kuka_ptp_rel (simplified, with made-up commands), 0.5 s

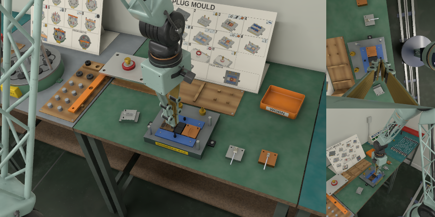R joints 12 22 131 0 26 -86, 556 -114 906, 0 0 -100, -96 29 0, 3. Torso joints 34. Base. Camera -55 -458 1672, 60 36 -72, 44 -90 -9

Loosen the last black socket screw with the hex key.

PTP_REL {A1 0.22, A2 -0.19, A3 0.36, A4 0.38, A5 -0.16, A6 -43.95}
GRIP(0.0)
